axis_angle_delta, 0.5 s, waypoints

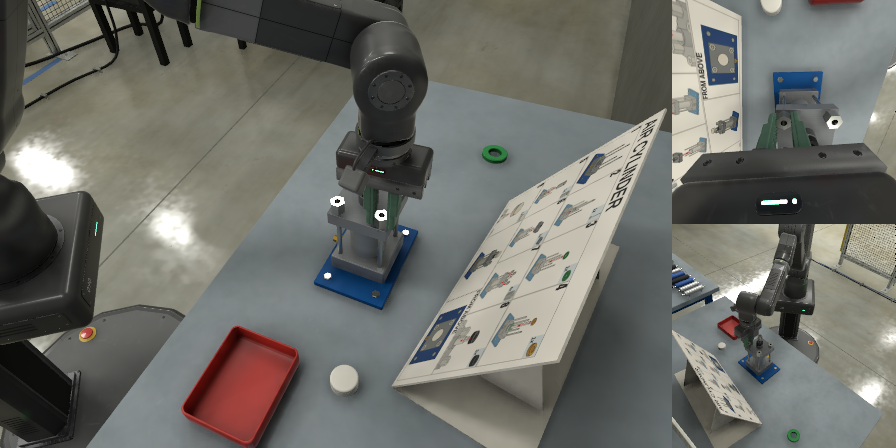R 644 -190 158, 0 0 -100, -82 57 0, 18. Base. Camera 501 -616 660, 12 64 -76, 97 -23 -4

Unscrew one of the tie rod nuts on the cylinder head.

position: 0.0 0.0 0.0; rotation: 0.00 0.00 1.00 67.5; gripper: 0.0
base: 0.0 0.0 0.0
